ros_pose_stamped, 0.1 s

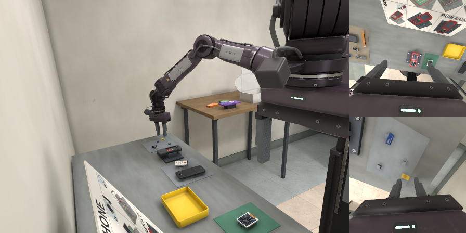R 311 -739 35, -1 2 -100, 42 -91 -3, 34. L 527 121 293, 0 0 -100, 0 -100 0, 110. Base. Camera 810 267 466, -48 -83 -29, -85 52 -7
right_pose: {position: {x: 0.3106, y: -0.7393, z: 0.0347}, orientation: {x: -0.977, y: -0.215, z: 0.002, w: 0.013}}
right_gripper: {position: 0.0340}
left_pose: {position: {x: 0.5275, y: 0.1215, z: 0.2935}, orientation: {x: -1.000, y: 0.000, z: 0.002, w: 0.001}}
left_gripper: {position: 0.1100}
base: {forward: 0.0000, left: 0.0000, turn_left: 0.000}

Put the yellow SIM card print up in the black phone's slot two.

right_pose: {position: {x: 0.3114, y: -0.7349, z: 0.0341}, orientation: {x: -0.998, y: -0.060, z: 0.002, w: 0.017}}
left_pose: {position: {x: 0.5273, y: 0.1215, z: 0.2936}, orientation: {x: -1.000, y: 0.000, z: 0.002, w: 0.001}}
